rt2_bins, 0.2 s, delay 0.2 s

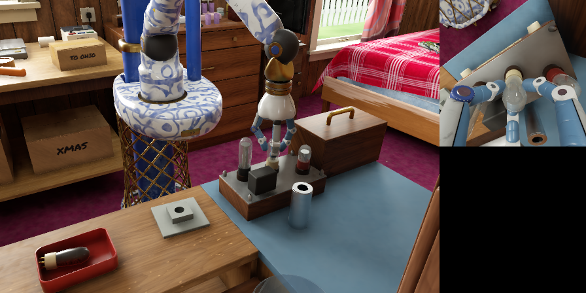R 489 166 119, 1 0 -100, 83 56 1, 26, tips 0 -20 146, 20 12 146, -17 10 146. Base. Camera 1169 -270 563, -80 34 -48, 39 92 1

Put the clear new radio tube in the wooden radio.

0 128 128 145 128 128 128 197 128 125 128 129 128 127 126 130 128 128 128 128
